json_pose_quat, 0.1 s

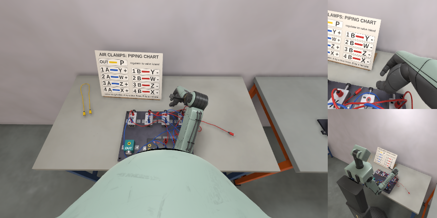R 618 -46 123, 9 44 -89, 98 -18 0, 9, tips 19 37 149, 21 76 150, 8 52 89, -13 48 80. Base. Head 0 56. Camera 101 0 811, 56 0 -83, 0 -100 0
{"arm": {"position": [0.618, -0.046, 0.123], "rotation": [0.145, -0.749, -0.622, -0.178], "gripper": 0.009, "thumb": [0.019, 0.037, 0.149], "index": [0.021, 0.076, 0.150], "middle": [0.008, 0.052, 0.089], "ring": [-0.013, 0.048, 0.080]}, "base": [0.000, 0.000, 0.000], "head": [0.001, 0.977]}

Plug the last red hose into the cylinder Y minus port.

{"arm": {"position": [0.594, -0.049, 0.138], "rotation": [0.154, -0.746, -0.622, -0.180], "gripper": 0.008, "index": [0.020, 0.076, 0.150], "ring": [-0.013, 0.048, 0.079]}}
